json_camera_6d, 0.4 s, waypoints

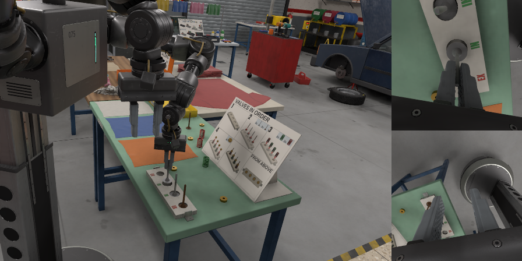R -108 -1 671, -11 91 41, -93 6 -37, 36. L -101 129 1157, -11 91 41, -99 -10 -5, 6. Base. Camera 697, 11 -91 -41
{"right": {"position": [-0.108, -0.001, 0.671], "rotation": [0.356, 0.420, -0.835, -0.929, 0.057, -0.367], "gripper": 0.036}, "left": {"position": [-0.101, 0.129, 1.157], "rotation": [0.002, 0.413, -0.911, -0.994, -0.097, -0.046], "gripper": 0.006}, "base": [0.000, 0.000, 0.000]}

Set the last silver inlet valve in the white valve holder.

{"right": {"position": [-0.108, -0.002, 0.671], "rotation": [0.356, 0.420, -0.835, -0.929, 0.057, -0.367], "gripper": 0.036}, "left": {"position": [-0.101, 0.135, 1.160], "rotation": [0.002, 0.412, -0.911, -0.994, -0.096, -0.046], "gripper": 0.000}, "base": [0.000, 0.000, 0.001]}
